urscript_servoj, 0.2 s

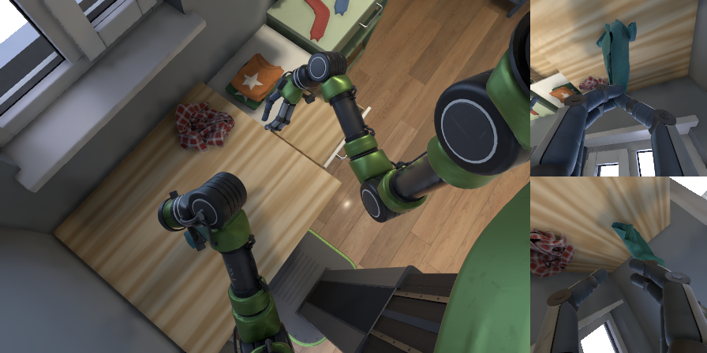R joints 30 -7 110 31 -80 -154, 441 -254 1050, 7 74 -67, -77 47 43, 30, tips 0 -24 146, 12 23 146, -12 24 146. L joints -34 -4 134 -47 -109 -102, 428 89 1178, 29 -11 -95, 47 88 4, 0, tips 0 3 140, 12 -2 143, -12 -9 145. Torso joints 830. Base. Camera 210 106 1918, 15 -24 -96, -79 -61 3
servoj([0.5181, -0.1302, 1.9130, 0.5376, -1.3931, -2.6938]) # right
rq_move(194) # right
set_thumb([0.000, -0.024, 0.146]) # right
set_index([0.012, 0.023, 0.146]) # right
set_middle([-0.012, 0.024, 0.146]) # right
servoj([-0.5971, -0.0643, 2.3366, -0.8254, -1.9067, -1.7827]) # left
rq_move(255) # left
set_thumb([0.000, 0.003, 0.140]) # left
set_index([0.012, -0.002, 0.143]) # left
set_middle([-0.012, -0.009, 0.145]) # left
set_torso([0.830])
set_base([0.000, 0.000, 0.0000])

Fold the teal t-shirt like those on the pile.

servoj([0.5182, -0.1297, 1.9037, 0.5381, -1.3870, -2.6985]) # right
rq_move(193) # right
set_thumb([0.000, -0.025, 0.145]) # right
set_middle([-0.012, 0.023, 0.146]) # right
servoj([-0.5964, -0.0684, 2.3328, -0.8231, -1.9010, -1.7773]) # left
set_thumb([0.000, -0.011, 0.133]) # left
set_index([0.012, 0.008, 0.138]) # left
set_middle([-0.012, 0.007, 0.137]) # left
set_torso([0.835])
set_base([0.000, 0.000, -0.0001])
